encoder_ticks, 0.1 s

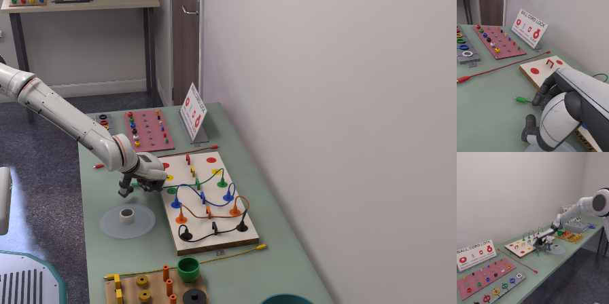R joints 35 25 93 21 81 -105, 583 -174 23, -16 25 -95, 84 54 0, 11, tips 25 43 155, 25 90 157, 9 62 105, -14 57 94, -30 56 84. Torso joints 333. Base. Camera 448 -1514 1002, 26 81 -53, 96 -28 4
2449,2335,3108,2286,2971,855,11,25,43,155,25,90,157,9,62,105,-14,57,94,-30,56,84,333,0,0,2048

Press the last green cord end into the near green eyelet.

2419,2288,3167,2315,2886,841,11,25,43,155,24,90,157,9,61,105,-14,57,94,-30,56,84,333,0,0,2048
